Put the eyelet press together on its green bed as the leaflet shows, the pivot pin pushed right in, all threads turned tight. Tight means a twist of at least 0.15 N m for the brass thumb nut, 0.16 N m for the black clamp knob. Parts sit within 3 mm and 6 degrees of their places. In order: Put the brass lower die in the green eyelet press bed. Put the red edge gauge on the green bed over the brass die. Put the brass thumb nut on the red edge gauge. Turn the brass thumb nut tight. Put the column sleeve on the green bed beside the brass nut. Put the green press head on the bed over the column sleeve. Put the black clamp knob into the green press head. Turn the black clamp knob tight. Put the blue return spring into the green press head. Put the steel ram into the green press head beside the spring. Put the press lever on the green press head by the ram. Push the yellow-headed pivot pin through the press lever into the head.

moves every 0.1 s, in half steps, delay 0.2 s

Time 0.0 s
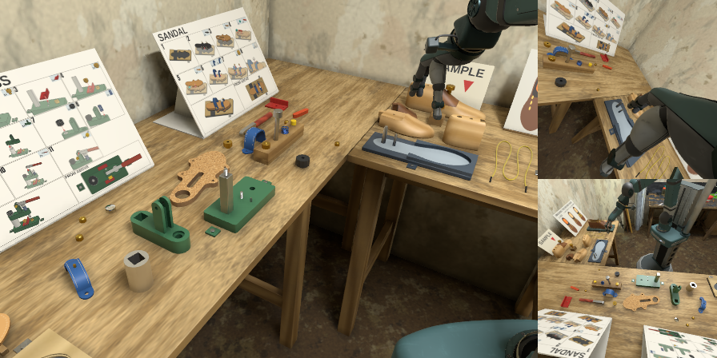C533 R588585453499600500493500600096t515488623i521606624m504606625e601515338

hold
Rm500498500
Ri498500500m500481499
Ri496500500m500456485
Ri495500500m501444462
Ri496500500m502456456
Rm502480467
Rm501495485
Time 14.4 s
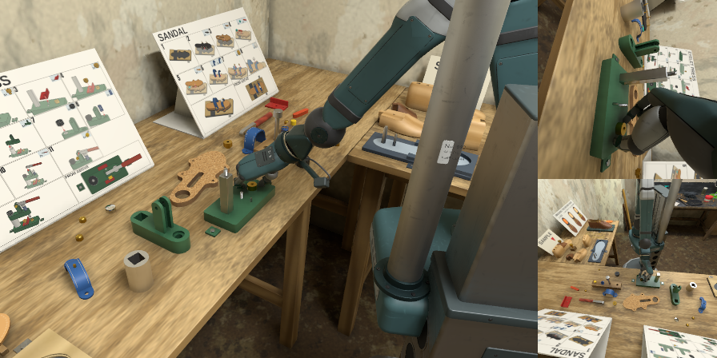C533 R499632443487583555403500477018t515523624i515569625m507543566e584518402

Ri500504500m499499506
Rt501507499i501494499m499499503
Rt501512498i501489498m500500498
Rt501513498i501486498m500500497
R500486502t501506499i501494499
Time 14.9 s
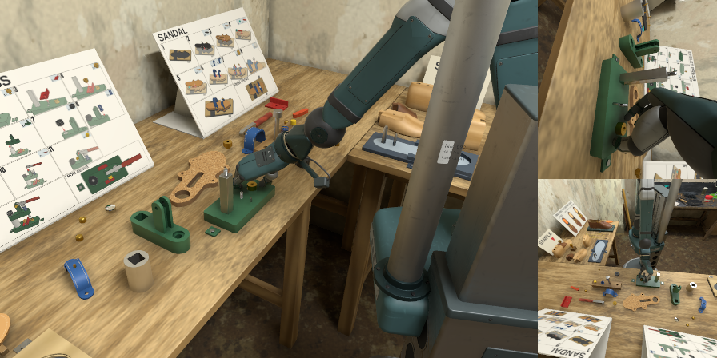C533 R499632443487583555403500477014t515527623i516569624m506543573e584518402

R498458506500502500500t500489502i499512503m500500501
R501434522500506500500t500472502i499527502m500500502
R506424548498512500500t500468501i499530501
R506426576498518500500m500501503
R509434600500522500500
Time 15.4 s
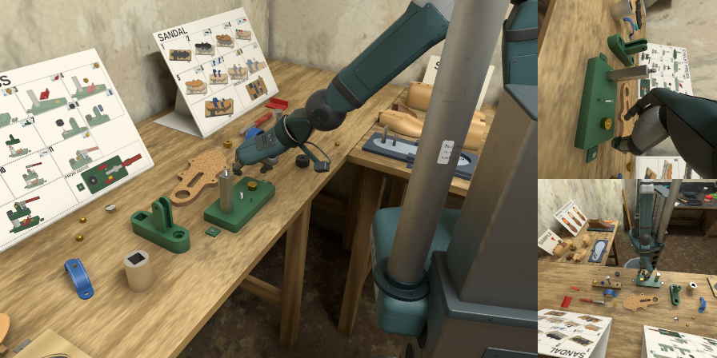C533 R500620448490583555402500482041t515509625i515587626m506543572e592516399

R512448614500524500500i500503500
R514460621500524500500
R514472627498524498500
R515480631498524500500
R515488631500524500500
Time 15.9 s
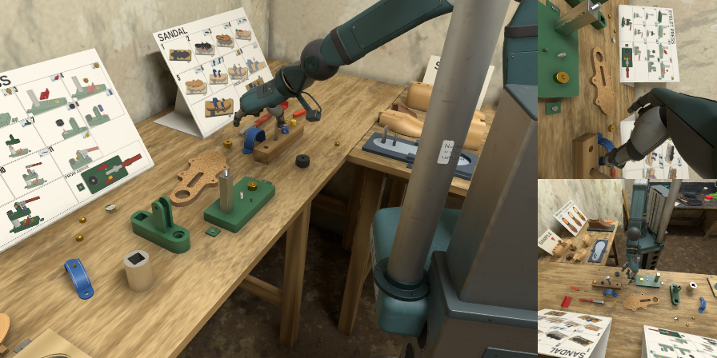C533 R503607477502584554400500503058t515497624i515596625m506544574e591516405

R517494631500522500500
R517500631500520500500
R517506631500520502500
R517510631500518502500
R516516629500516500500
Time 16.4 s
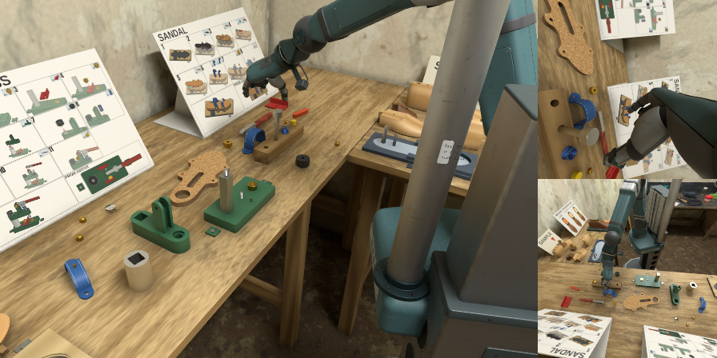C533 R507605512513585551403500523058t515497624i515596626m506544574e583523421

R514524629500516500500
R514530627500516502500
R514538623502514502500
R514546617502512502500
R513556605500510500500
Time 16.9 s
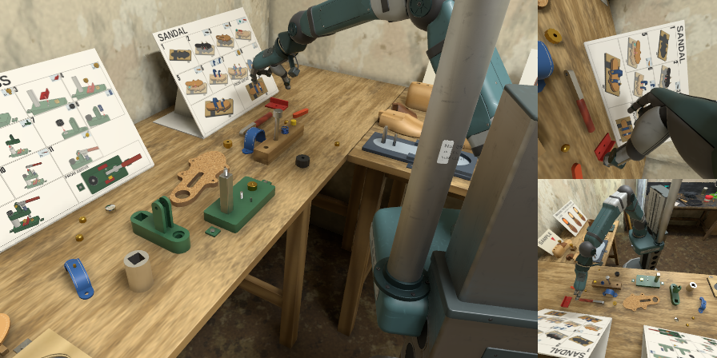C533 R511611545520585548407500538058t515497624i515596626m506544574e575538442

R510560586500508500500
R507558566502506502500
R504552546
R503538526502502500500
R501518510
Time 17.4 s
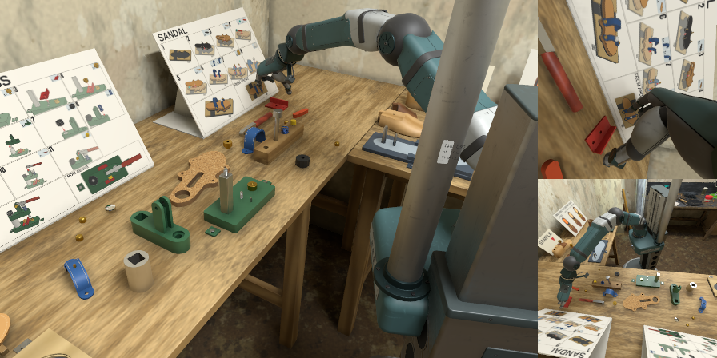C533 R514626566523586546410500544058t515497624i515596626m506544574e571558457

hold
hold
hold
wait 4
R511518511500504500500t500504500i500498500
R521534521498506502500t500510501i500492501m500500498
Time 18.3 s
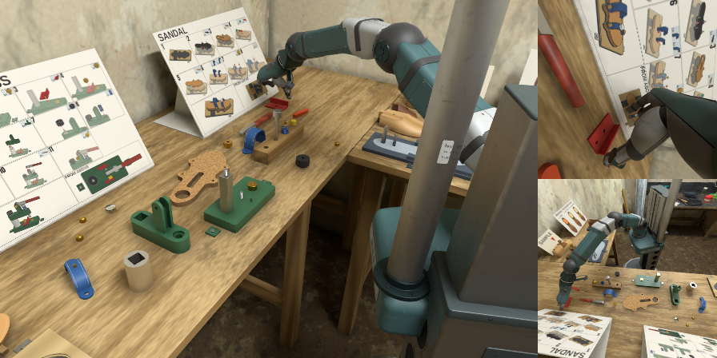C533 R514628568523585546410500544058t515497624i515596626m506544574e571560458

R519540523498506502500t500504501i500498501m500499500
R513532519t500511501i500490501m500499498
R507518512t500502500i500500499m500500501
R504506504500500500500t500509500i500492500m500500498
Rt501514499i501488500m500500497
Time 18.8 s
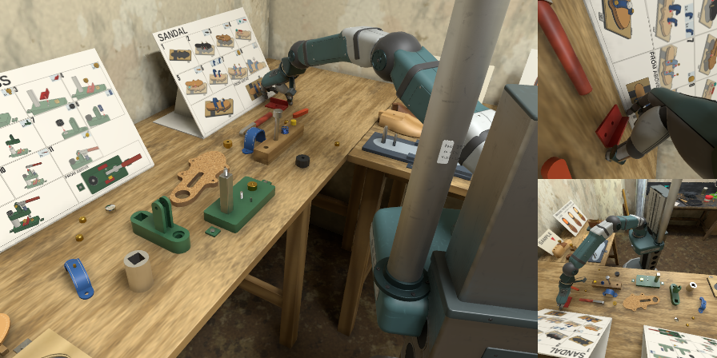C533 R518636572524586545412500548045t515506625i515589627m506543573e571567462

Rt500494499i500504499m500500501
Rt500497499i500503499
Rt499502500i500498500m500500501
Rt500511500i500490500m500500497
Rt500513500i500488500
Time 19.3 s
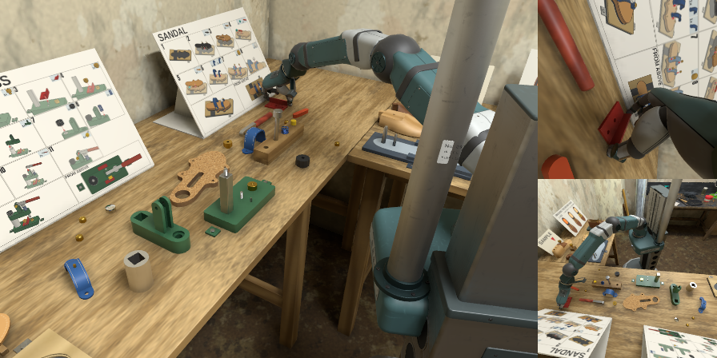C533 R518636572524586545412500548045t516506624i515590626m506543574e572567462

Rt500500499i500501500m500500502
Rt500504500i500497500m500500502
Rt501510499i501490499m500500498
Rt501514499i501486499m500500497
R500500500t500503500i500496500m500500502
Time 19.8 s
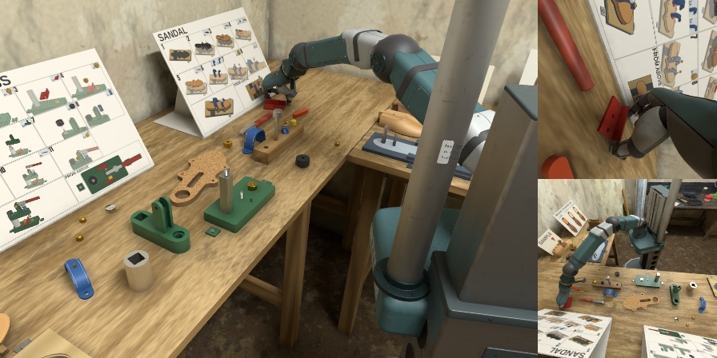C533 R518636572524586545412500548036t515513624i515584626m506543573e572567462

Rt499502500i499496500
Rt499501500i499496500
hold
Rt500503500i500495500
Rt500503500i500495500
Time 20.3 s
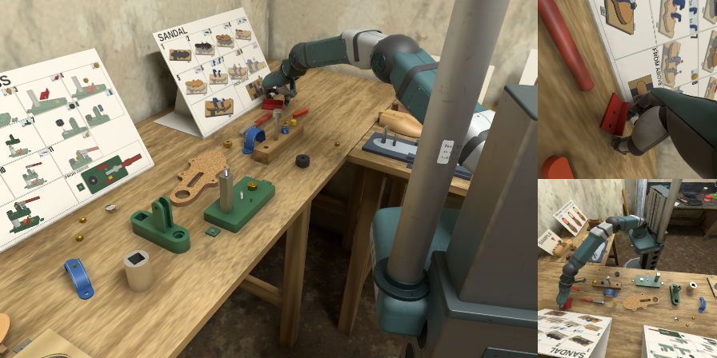C533 R518636572524586545412500548019t515523624i515571625m506543574e571567462

Rt500503500i500495500
Rt500503500i500495500
Rt500503500i500495500
Rt500503500i500495500
Rt500504500i501494500
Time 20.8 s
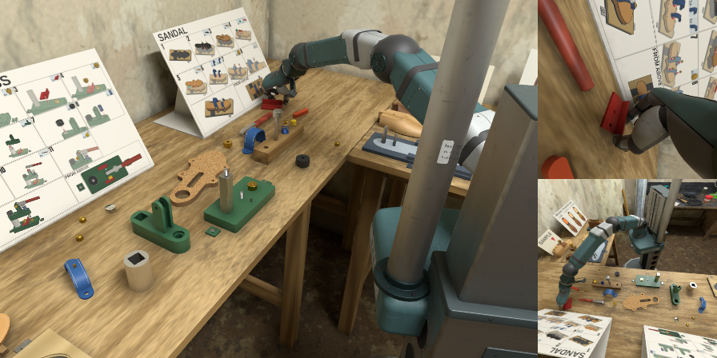C533 R518636572524586545412500548012t515526624i515564626m506543574e571567462

Rt500498500i501494500
Ri501494500
Ri501494500
Ri500494500
Rt500502500i500497499
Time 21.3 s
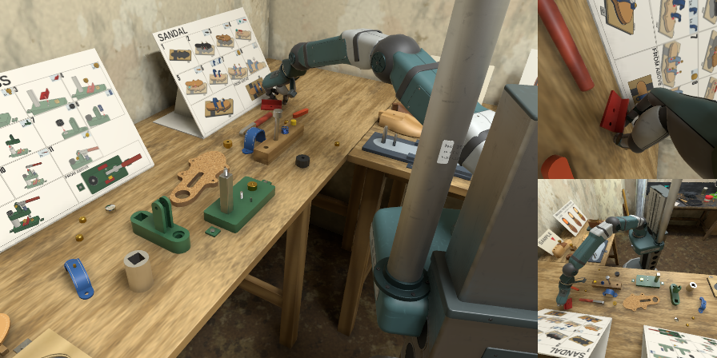C533 R518636572524586545412500548008t515526624i516557626m506543574e571567462

Rt501508499i501494497m500500498
Rt501513498i502490496m500500497
Rt500504500i500499500m500501500
Rt499503501i499502502m500500501
Rt499501501m500500502
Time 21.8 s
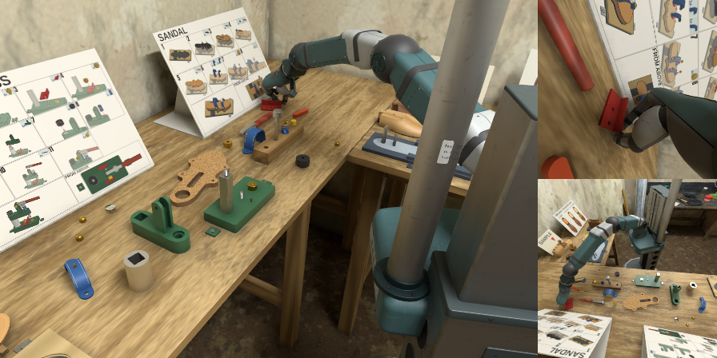C533 R518636572524586545412500548000t516534623i518547623m506543572e571567462

Rt500503501
Rt500505500
Rt500498500i499506500
Rt500486500i498521500
Rt500473500i499529501
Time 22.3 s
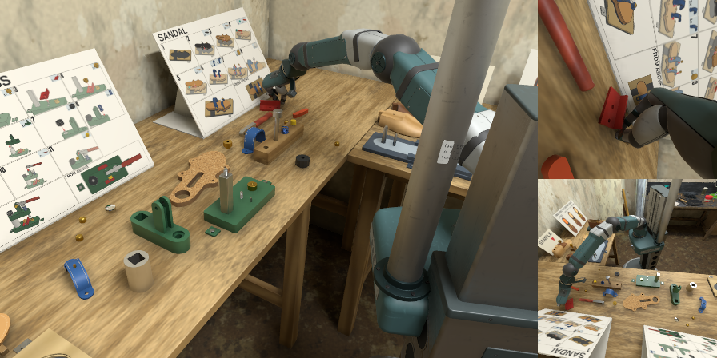C533 R518636572524586545412500548000t515536625i517551625m506543574e571567462

Rt500464500i499536500
Ri500531499
hold
hold
Ri500502499
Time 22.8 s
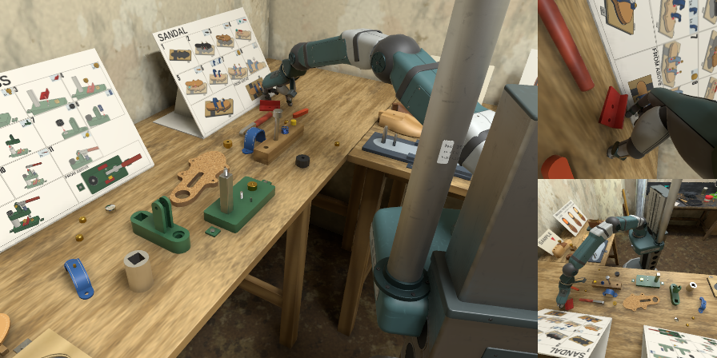C533 R518636572524586545412500548052t515500625i515592627m506544574e571567462

hold
hold
hold
hold
R500472500
R498450496
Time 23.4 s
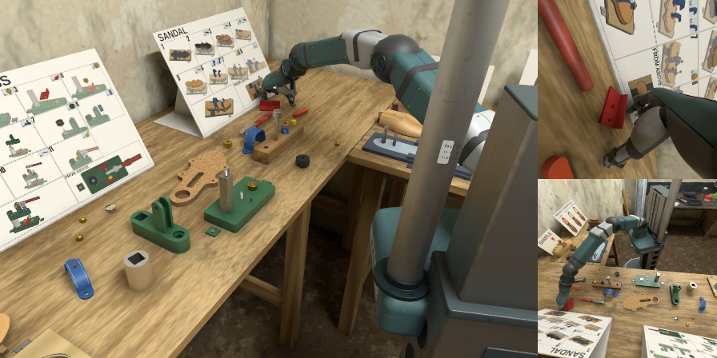C533 R518636572524586545412500548058t515497625i515596625m506544574e571567462

R493458482500498500500
R487482473500496500500
R489494479
hold
hold
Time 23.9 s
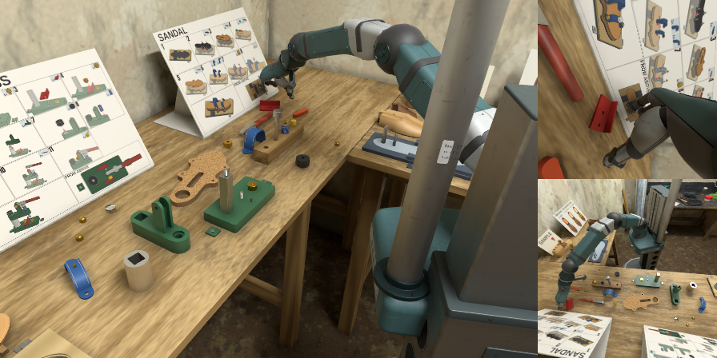C533 R516628568523586546411500546058t515497625i515596625m506544574e572560459

hold
hold
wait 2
R504470498500502502500
R510438496500506506500
R525412487501514514500
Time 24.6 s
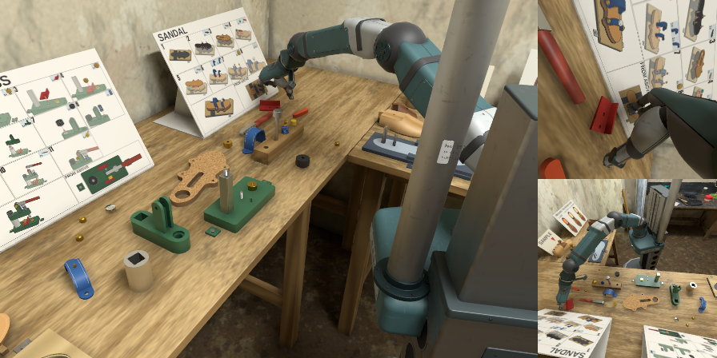C533 R516626568523586545412499547058t515497625i515596625m506544574e572559458

R541402478501522522500
R560400467502532534500
R578408458502538544500
R590422453503542550500
R596438449503542552500
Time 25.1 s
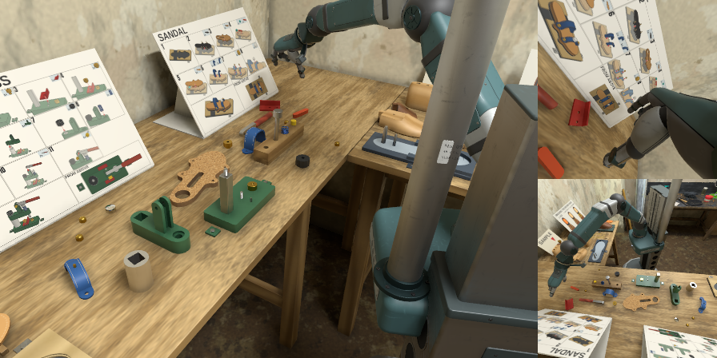C533 R528602561510590543428477565058t515497625i515596625m506544574e583537445

R599458447503538550500
R598476449502534544500
R584494458502526532500
R566506467501518520500
R537508482
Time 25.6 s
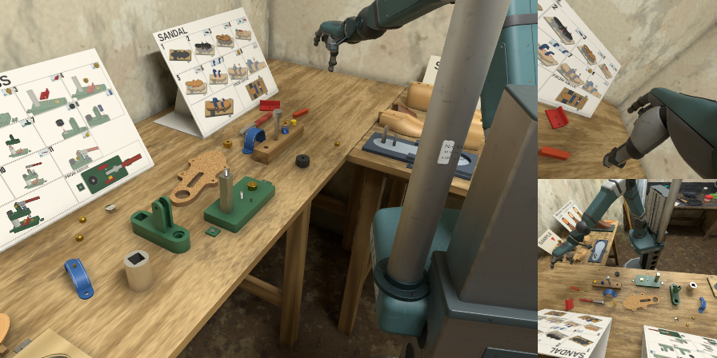C533 R551591547487587547469451582058t515497625i515596625m506544574e597521425

R514504495
R504504502500500500500
R502502502500500500500
hold
hold
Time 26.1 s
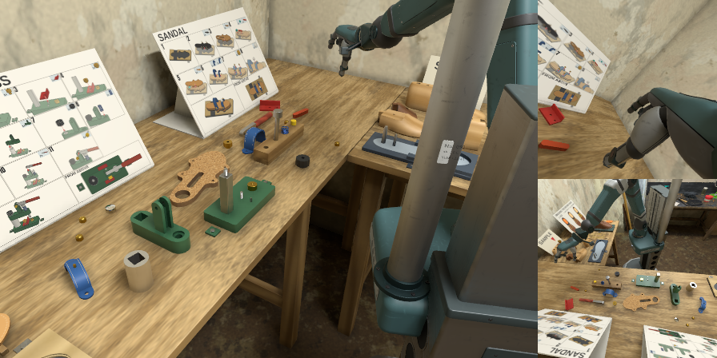C533 R556592545485586548474450582058t515497625i515596625m506544574e598520422

B500500503
B500500508
B500500515
B500500521
R500500498 B500500527
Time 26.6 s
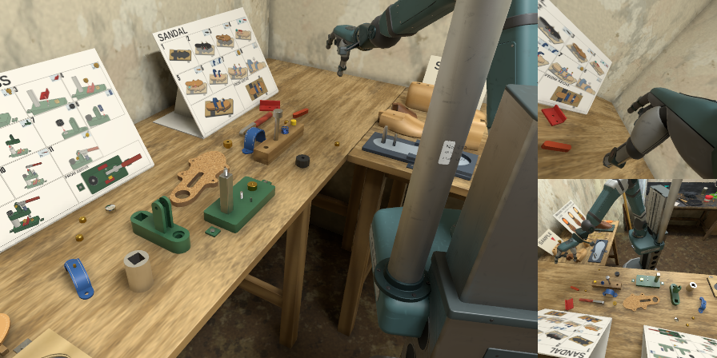C533 R552592544484587548472450582058t515497625i515596625m506544574e597520422

B500500532
R498500500 B500500537
R498500500 B500500542
B500500547
B500500552
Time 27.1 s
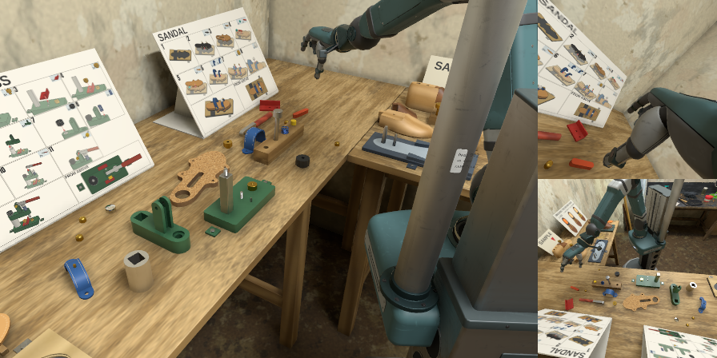C533 R532592535478587545462450578058t515497625i515596625m506544574e592520421

B500500557
B500500562
B500500565
B500500569
R500500498 B500500572
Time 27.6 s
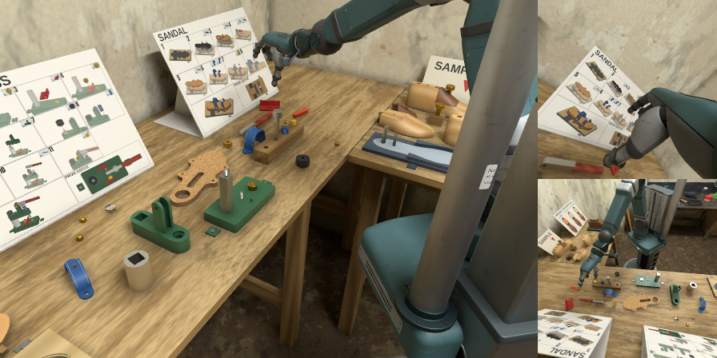C533 R499592515469587539446450568058t515497625i515596625m506544574e582520417

R498500498 B500500575
B500500577
B499500581
B499500583
B500500584
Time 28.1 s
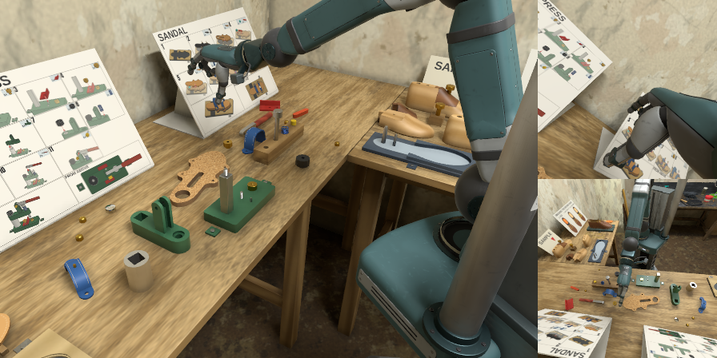C533 R464592479459587529429450549058t515497625i515596625m506544574e572520408

B500500584
R500500500 B500500586
B500500586
B500500586
B500500585
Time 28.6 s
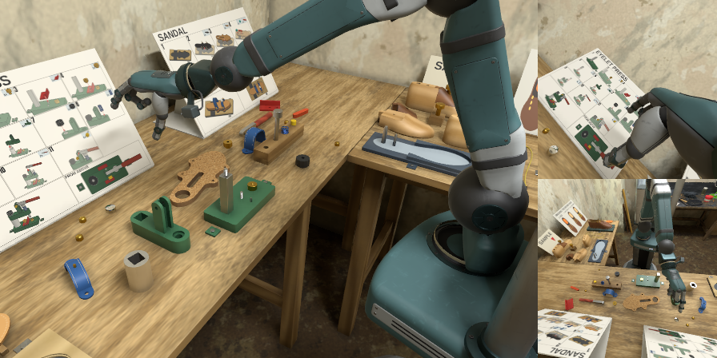C533 R439592429452587514417450524058t515497625i515596625m506544574e564520396

B500500585
B500500583
B500500582
B500500580
B500500577
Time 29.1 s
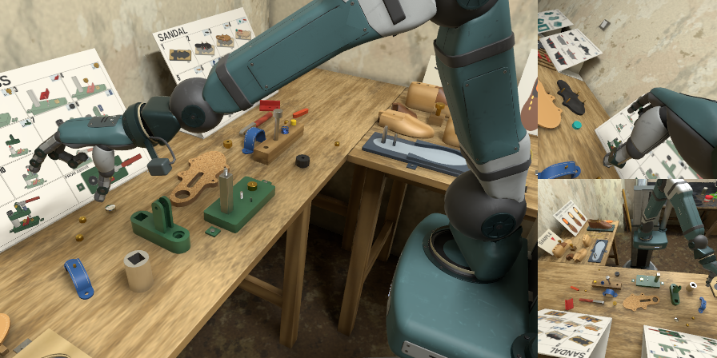C533 R431592374450587498413450497058t515497625i515596625m506544574e560520382

B500500574
B500500571
B500500567
B500500563
R500500502 B500500558
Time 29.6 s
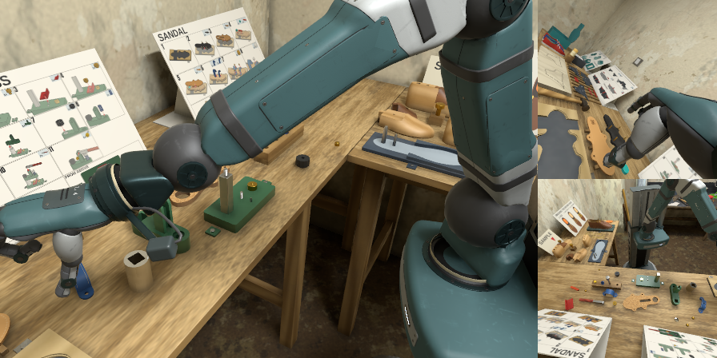C533 R438592326452587485418450473058t515497625i515596625m506544574e560520370

B500500554
B500500550
B499500545
B499500539
B500500534
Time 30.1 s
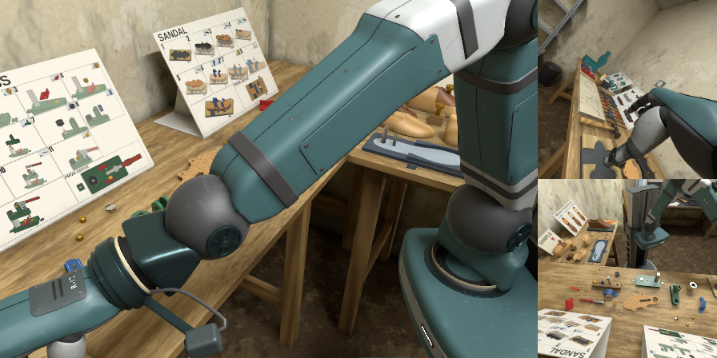C533 R452592295456587476425450458058t515497625i515596625m506544574e563520361

B501500529
R498500500 B500500523
B500500517
R500498502 B500500511
R498500502 B500500505
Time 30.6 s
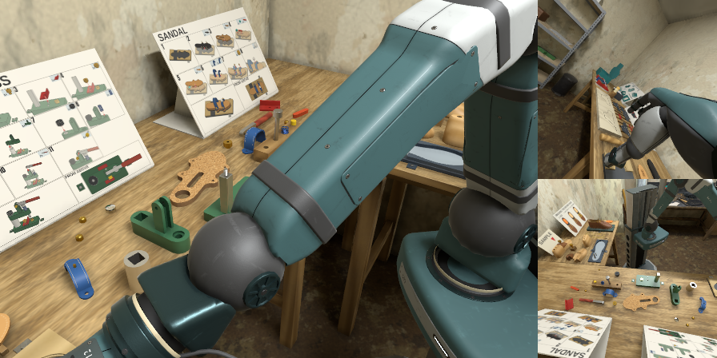C533 R461592279459587472429450450058t515497625i515596625m506544574e565520357

B500500499
B500500493
B501500487
B501500480
B502500474
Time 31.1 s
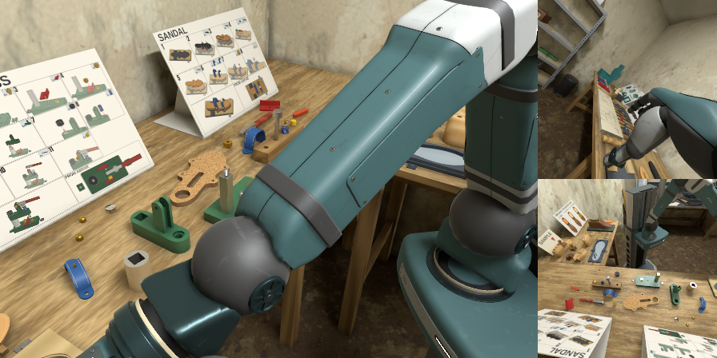C533 R460592281459587472429450451058t515497625i515596625m506544574e564520357

R500500502 B502500468
B502500463
B503500457
B503500452
R498500502 B504500447
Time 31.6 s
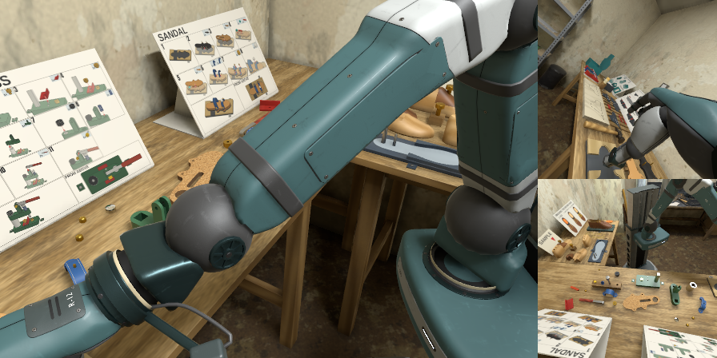C533 R448592300455587477423450460058t515497625i515596625m506544574e561520362

B504500442
R498500502500500500500 B504500438
B504500434
B504500430
B505500427
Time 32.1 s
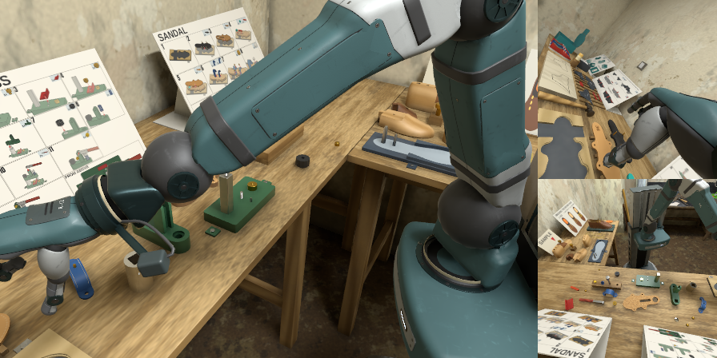C533 R432592337451587488416450478058t515497625i515596625m506544574e557520372

B505500424
B505500422
B505500418
B506500416
R500500502 B506500415
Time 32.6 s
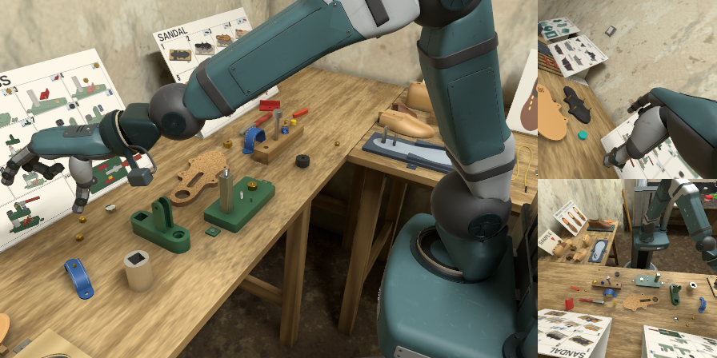C533 R425592388450587502413450503058t515497625i515596625m506544574e555520386

B506500414
B506500414
B506500414
B505500414
B505500415
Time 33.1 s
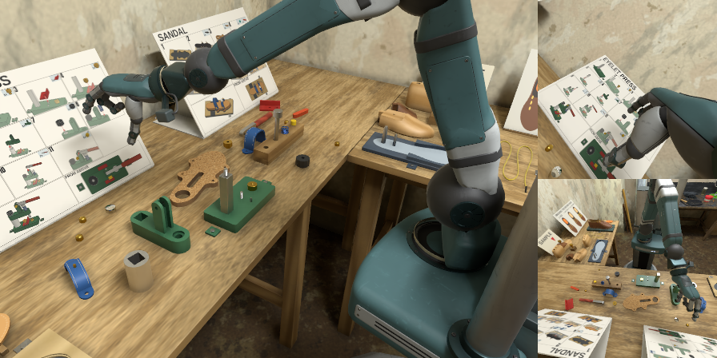C533 R435592445453587518419450531058t515497625i515596625m506544574e557520402

B506500417
B506500419
B505500420
B505500423
B505500426
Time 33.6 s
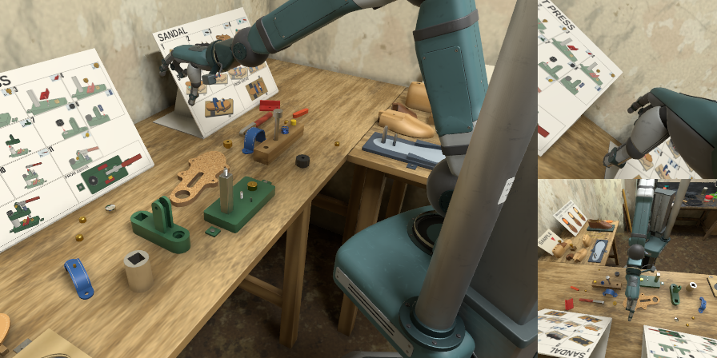C533 R461592494461587532432450554058t515497625i515596625m506544574e564520416

B505500430
B505500433
B504500438
R500500500 B504500443
B504500448
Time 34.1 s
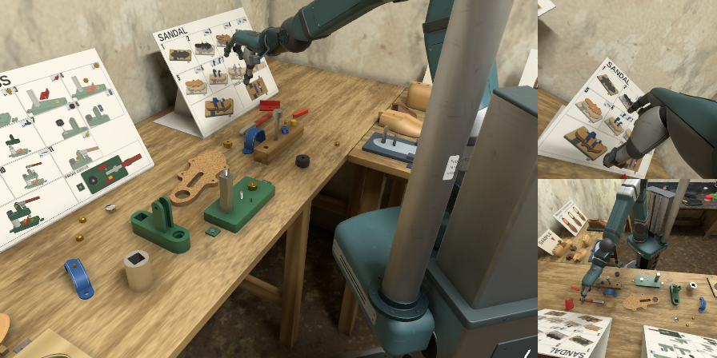C533 R494592527471587540448450570058t515497625i515596625m506544574e573520425

B504500453
B503500458
B502500463
R500500498 B502500469
B502500476
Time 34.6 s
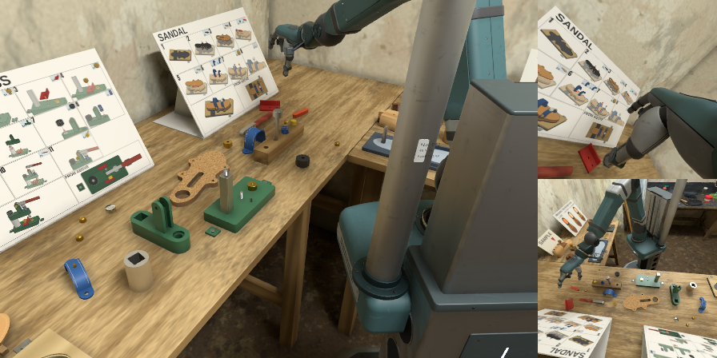C533 R519592544478587545461450577058t515497625i515596625m506544574e580520430

B502500482
R498498500 B501500488
B500500494
hold
hold
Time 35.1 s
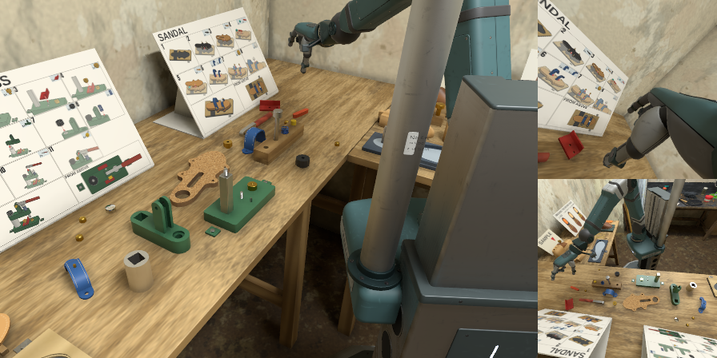C533 R529592549481587546466450580058t515497625i515596625m506544574e583520431

hold
R487516513488498495500 B500500500
R471534527473498489500
R460556542465496486500
R456572544463496484500
R452586546463496482500
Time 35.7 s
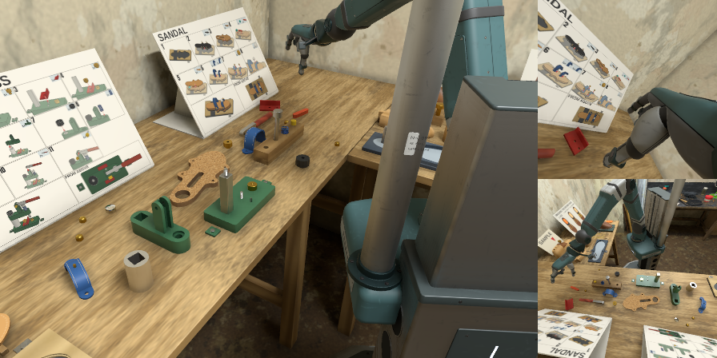C533 R525597552485593534463463585058t515497625i515596625m506544574e579525440

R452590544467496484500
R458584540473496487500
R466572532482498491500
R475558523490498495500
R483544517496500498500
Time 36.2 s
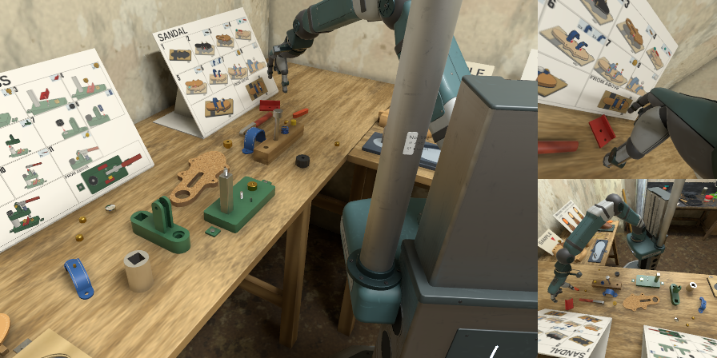C533 R513622563499600502456497590058t515497625i515596625m506544574e567545461

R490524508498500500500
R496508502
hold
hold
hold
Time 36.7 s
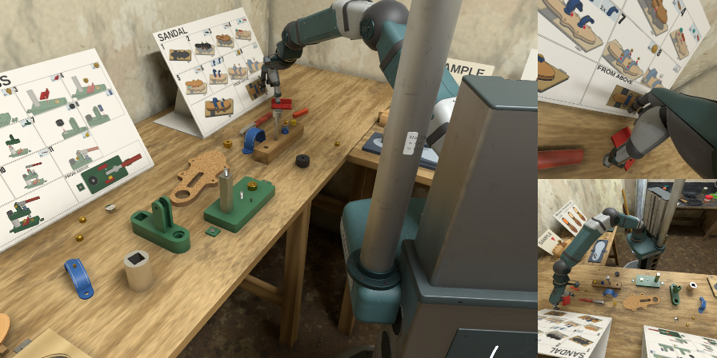C533 R511628566500600500456500590058t515497625i515596625m506544574e564551465

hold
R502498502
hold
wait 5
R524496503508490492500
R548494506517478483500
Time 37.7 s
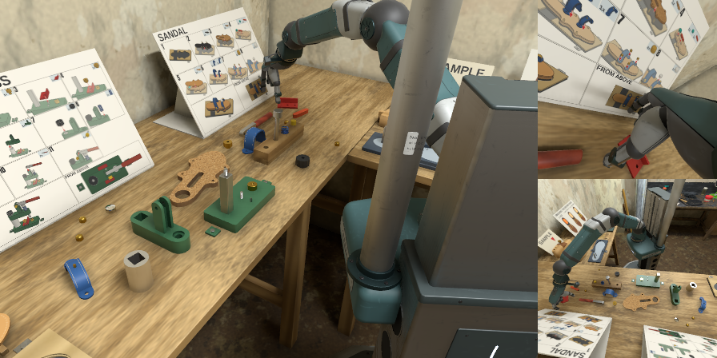C533 R511628566500600500456500590058t515497625i515596625m506544574e564551465

R563498509521472479500
R567506511523470475500
R569510513523470473500
R571512512523472473500
R569518513523472471500
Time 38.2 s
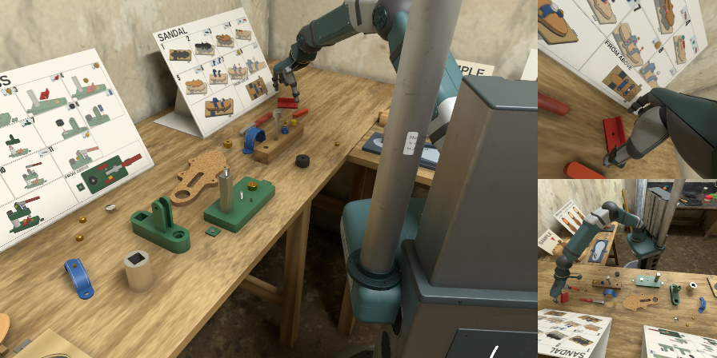C533 R527629569518596521435496576058t515497625i515596625m506544574e571545463

R565526511521474473500
R544534508515482481500
R522538505507492490500
R508528502
hold
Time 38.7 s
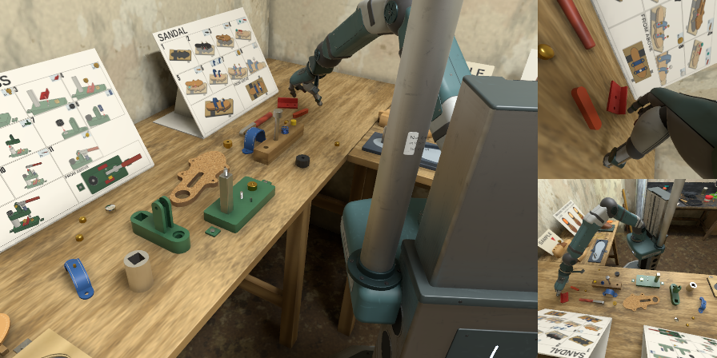C533 R541636572530587539421500561058t515497625i515596625m506544574e574544464

R502500500500500500500
hold
R500500498
R501500482
R502500466500498500500
R504498460
